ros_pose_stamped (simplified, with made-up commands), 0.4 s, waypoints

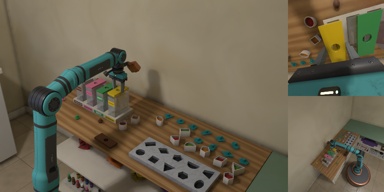R 626 280 192, 0 0 -100, -35 94 0, 57. Base. Camera -104 -1220 1103, 45 74 -50, 86 -51 2
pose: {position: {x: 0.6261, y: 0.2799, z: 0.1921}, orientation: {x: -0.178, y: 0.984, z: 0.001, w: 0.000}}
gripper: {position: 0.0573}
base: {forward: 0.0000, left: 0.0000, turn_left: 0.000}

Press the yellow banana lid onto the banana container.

pose: {position: {x: 0.6275, y: 0.2799, z: 0.1831}, orientation: {x: -0.178, y: 0.984, z: 0.001, w: 0.000}}
gripper: {position: 0.0473}
base: {forward: 0.0001, left: 0.0000, turn_left: 0.000}
